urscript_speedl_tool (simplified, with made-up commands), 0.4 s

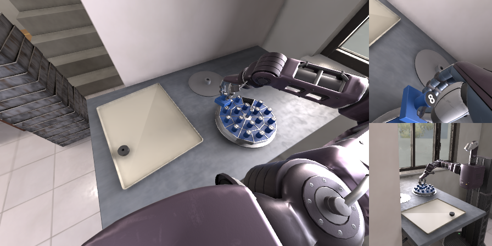R 169 370 373, -1 100 0, -35 0 94, 18, tips 13 24 104, 20 55 106, 5 55 105, -8 35 50, -18 34 45. Base. Head -20 57. Camera 508, 0 84 54, 100 0 0

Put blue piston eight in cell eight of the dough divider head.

speedl(in_tool([-0.200, 0.012, -0.001, 0.00, 0.00, 1.27]), a=5)
rq_move(243)
set_thumb([-0.002, -0.003, -0.001])
set_index([0.000, 0.000, 0.000])
set_middle([0.000, 0.000, 0.000])
set_ring([0.000, 0.000, 0.000])
set_little([0.000, 0.000, 0.000])
set_base([0.000, 0.000, 0.000])
set_head([0.00, 0.00])
